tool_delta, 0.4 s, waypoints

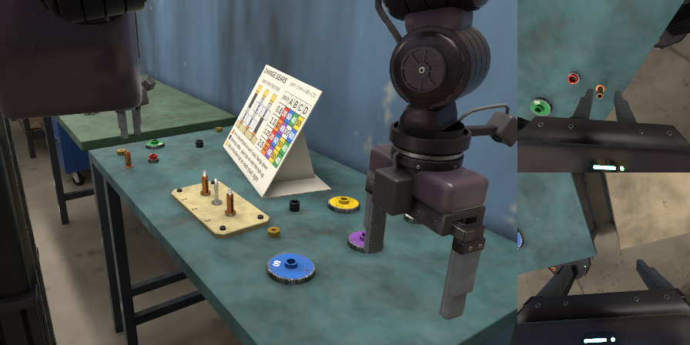R 155 271 402, 0 100 0, 39 0 -92, 110. L -360 387 1251, 1 100 -1, -58 0 -82, 35. Base. Camera 1362, 0 38 93, 100 0 0

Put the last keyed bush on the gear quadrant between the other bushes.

R500499500 L463493528500499468500 B500500500
